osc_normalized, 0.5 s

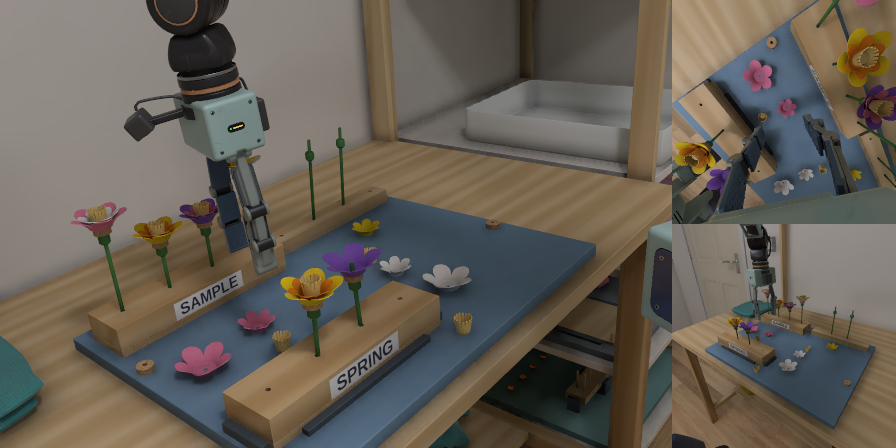R 466 389 137, 0 -7 -100, 99 15 -1, 68. Base. Camera -259 545 470, 86 -32 -40, -38 -92 -10

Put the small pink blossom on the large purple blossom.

[0.043, 0.032, -0.393, -0.032, -0.001, 0.010, 0.02, 0.000, 0.000, 0.000]
